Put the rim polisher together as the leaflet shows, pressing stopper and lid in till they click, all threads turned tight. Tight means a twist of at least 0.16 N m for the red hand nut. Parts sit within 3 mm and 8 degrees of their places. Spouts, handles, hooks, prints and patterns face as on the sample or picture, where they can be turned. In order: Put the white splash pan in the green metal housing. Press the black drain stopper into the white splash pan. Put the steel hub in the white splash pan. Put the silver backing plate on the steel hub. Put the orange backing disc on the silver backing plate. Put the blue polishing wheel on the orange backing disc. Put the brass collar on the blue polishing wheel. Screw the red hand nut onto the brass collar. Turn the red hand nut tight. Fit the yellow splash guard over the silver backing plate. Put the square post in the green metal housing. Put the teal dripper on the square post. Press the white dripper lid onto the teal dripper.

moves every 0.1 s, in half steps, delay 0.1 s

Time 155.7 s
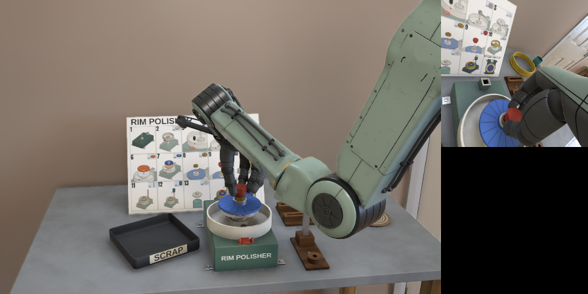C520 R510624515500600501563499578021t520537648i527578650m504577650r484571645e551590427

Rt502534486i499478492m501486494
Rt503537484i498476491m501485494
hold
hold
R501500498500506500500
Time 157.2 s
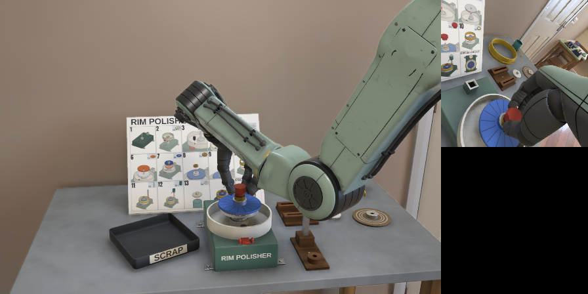C520 R510624515501600501583499556021t520537648i527578650m505577650r484571645e545586433

Rt502530489i500480493m501488495
Rt500512497i500492498m500495498
Rt500499500i499500500m500501500
Ri499501500r500501500
Ri499501500m500501500r500502500
Rt500500499m500501500
Rt500498500i500502500m500502500r500503500
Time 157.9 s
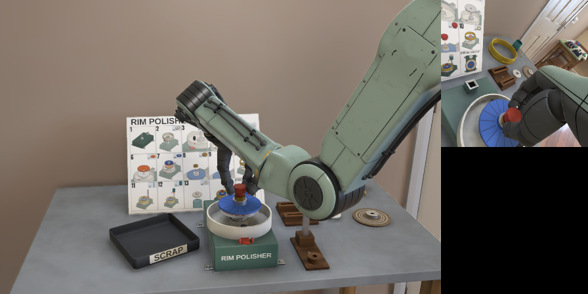C520 R510624515500600500583499556026t520535648i527580650m504579651r484572645e545586433

R500500500t500493499i500506499m501506499r500508500
Rt500490500i500510499m501509499r500512500
Rr500512500
Rt500495501i500503500m500504500r500509500
Ri500499500
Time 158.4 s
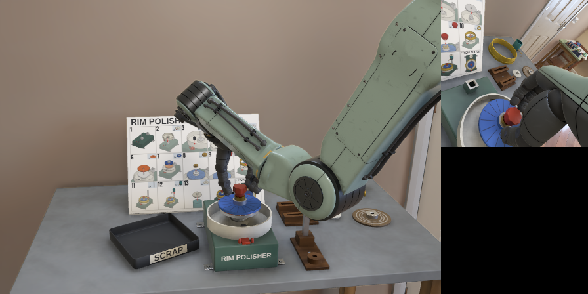C520 R510624515500600500583500556045t520525648i527590649m505588650r484585645e545586433

Ri500497500
hold
hold
R501500498499462502500
R499502497499424502500
R502500496500416500500
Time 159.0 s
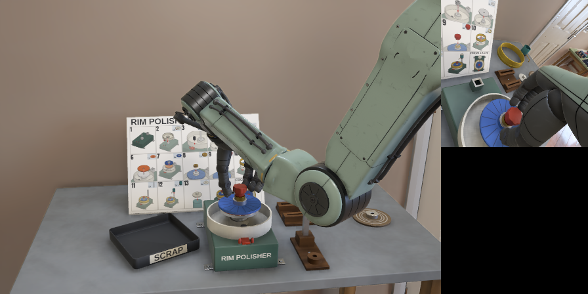C520 R510624515500600499570501572045t520524649i527587649m505588650r484589645e547588431

R503498497502418501500
R501500498502422501500
R501500498502426501500
R503500499501430503500
R503500499501434503500
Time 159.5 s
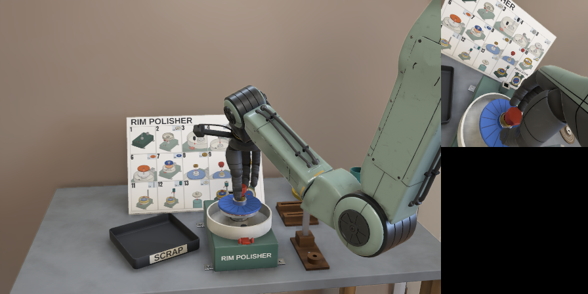C520 R510624514500600500502500600045t520524649i527587649m505588650r484589645e561594419

R502498501502434501500
R502500501500434500500
R502500501499436502500
R502500501499436502500
R502500501500434500500
